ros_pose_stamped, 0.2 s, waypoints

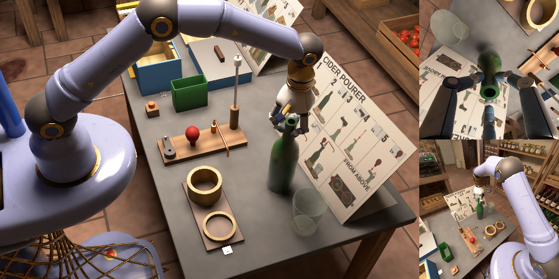R 622 -89 250, 0 1 -100, -16 99 1, 27, tips 0 -19 146, 17 11 146, -23 13 146. Base. Camera 167 -788 1107, 21 63 -75, 95 -32 0
pose: {position: {x: 0.6224, y: -0.0891, z: 0.2496}, orientation: {x: -0.082, y: 0.997, z: 0.004, w: 0.000}}
gripper: {position: 0.0274}
thumb: {thumb_x: 0.0000, thumb_y: -0.0186, thumb_z: 0.1463}
index: {index_x: 0.0170, index_y: 0.0105, index_z: 0.1463}
middle: {middle_x: -0.0229, middle_y: 0.0132, middle_z: 0.1458}
base: {forward: 0.0000, left: 0.0000, turn_left: 0.000}

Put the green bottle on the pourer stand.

pose: {position: {x: 0.6226, y: -0.0889, z: 0.2499}, orientation: {x: -0.082, y: 0.997, z: 0.004, w: 0.000}}
gripper: {position: 0.0076}
thumb: {thumb_x: 0.0000, thumb_y: -0.0008, thumb_z: 0.1365}
index: {index_x: -0.0069, index_y: -0.0041, index_z: 0.1317}
middle: {middle_x: 0.0003, middle_y: 0.0004, middle_z: 0.1339}
base: {forward: 0.0001, left: 0.0000, turn_left: 0.000}
